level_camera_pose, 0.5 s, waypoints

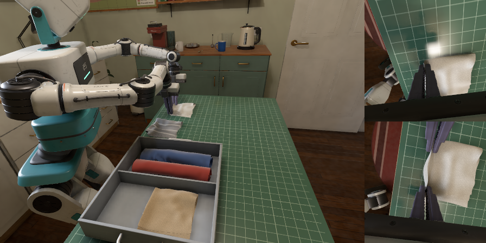R -90 492 969, 6 98 20, 98 -2 -20, 4. L -67 490 1074, -3 98 -20, 97 -2 -23, 4. Base. Camera 508, -3 50 87, 100 5 0
R477623492506598520598498480004 L483623519497598480597498477004 B500500500

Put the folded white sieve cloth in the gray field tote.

R479619492506598520598498479005 L485618518497598480597499478004
